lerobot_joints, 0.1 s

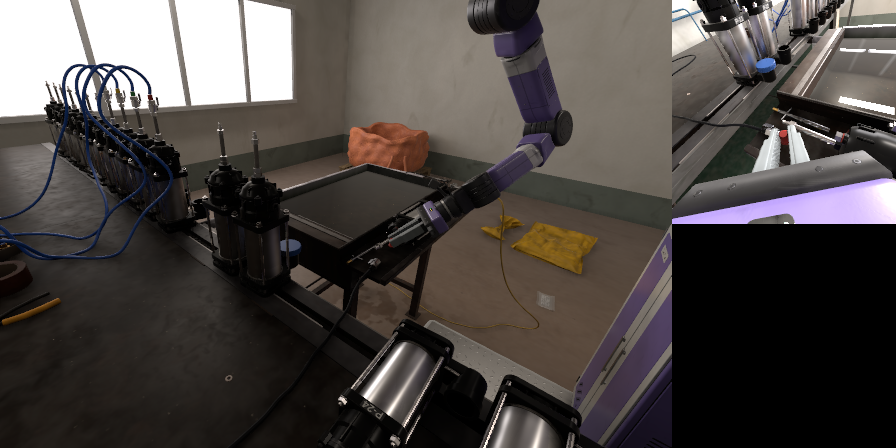R joints -54 -45 -23 116 -66 -39 67, 382 244 94, 62 49 -62, 62 -79 0, 16. Torso joints 597. Camera 32 948 527, 56 -70 -45, -77 -64 4
{"j1.pos": -54.1, "j2.pos": -45.4, "j3.pos": -23.1, "j4.pos": 116.2, "j5.pos": -65.7, "j6.pos": -39.3, "j7.pos": 66.8, "grip.pos": 14, "t1.pos": 596.8}

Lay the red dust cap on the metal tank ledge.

{"j1.pos": -53.3, "j2.pos": -44.7, "j3.pos": -23.0, "j4.pos": 113.3, "j5.pos": -67.5, "j6.pos": -37.9, "j7.pos": 69.2, "grip.pos": 11, "t1.pos": 596.7}
